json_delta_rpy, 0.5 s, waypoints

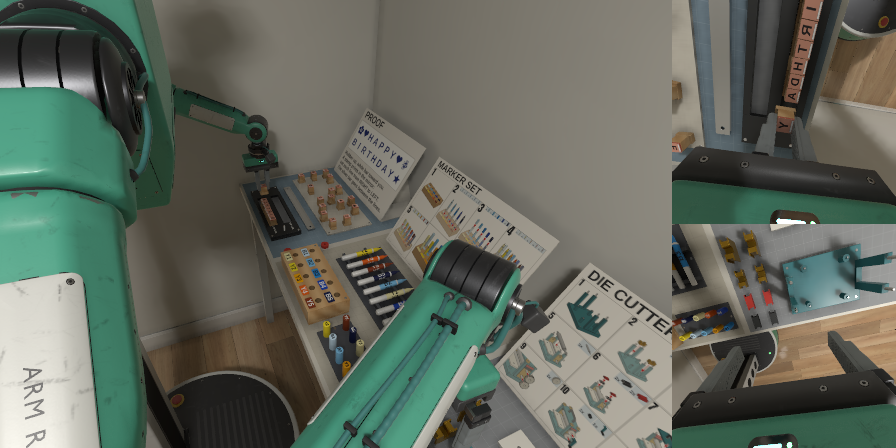R 404 -423 267, 0 0 -100, 0 -100 0, 110. L 340 525 71, -1 0 -100, -100 -5 1, 19. Base. Camera 187 -626 740, 28 76 -59, 94 -34 1

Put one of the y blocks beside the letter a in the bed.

{"right": {"position": {"x": 1.3, "y": -0.2, "z": -0.5}}, "left": {"position": {"x": -7.3, "y": 0.2, "z": -0.7}, "rotation": {"roll": 0.0, "pitch": 0.3, "yaw": 0.0}, "grip": 0.00}}
